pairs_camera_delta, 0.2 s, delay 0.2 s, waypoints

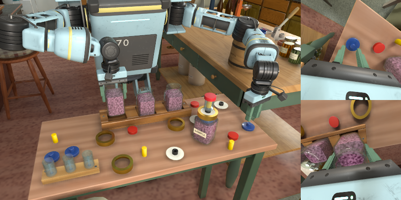R -149 -13 948, 1 85 53, -96 15 -23, 76. L 419 67 952, 0 84 54, -86 27 -43, 34. Base. Camera 627, 0 -84 -54

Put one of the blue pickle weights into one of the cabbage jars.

R: rotation rx=+0.0 ry=+0.0 rz=+0.3 grip=-13 | L: position x=-2 y=+3 z=+2 rotation rx=-0.1 ry=+0.0 rz=-0.1 | base forward=+0 left=+1 turn_left=+0.0
